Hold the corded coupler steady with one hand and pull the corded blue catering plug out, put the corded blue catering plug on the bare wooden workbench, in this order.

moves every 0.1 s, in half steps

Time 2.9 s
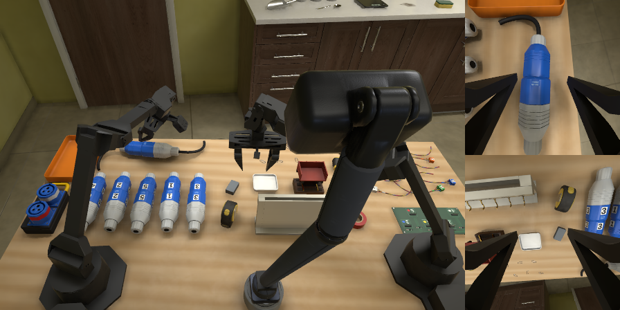C544 R521663405502600499400502494066 L424690468454589503509501600066

L514528479503500489500
L515528482
L516528491507500492500
L517530498
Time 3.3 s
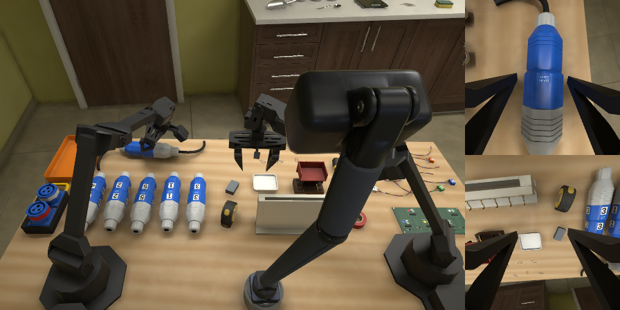C544 R521663405502600499400502494066 L425699464457590501508502600066

L516534500
L514532501
L513530502
L508516502
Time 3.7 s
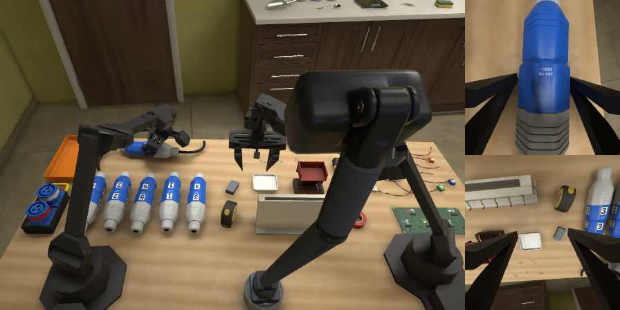C544 R521663405502600499400502494066 L426706464459591503508500600066

hold
hold
L506490503504500500460
L506490503504500500460
